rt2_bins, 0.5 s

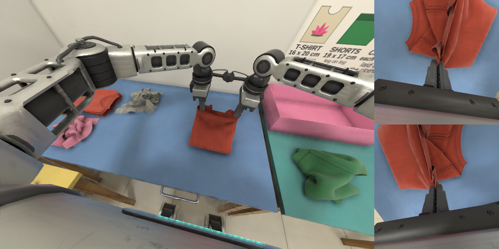R 499 -111 902, 0 11 -99, 100 -7 0, 3. L 511 32 902, -2 -10 -99, -100 7 1, 3. Base. Head 12 52. Camera 114 16 1277, 60 13 -79, 21 -98 0

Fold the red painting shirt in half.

0 153 126 90 128 128 128 254 153 126 89 128 128 128 251 128 128 128 128 128
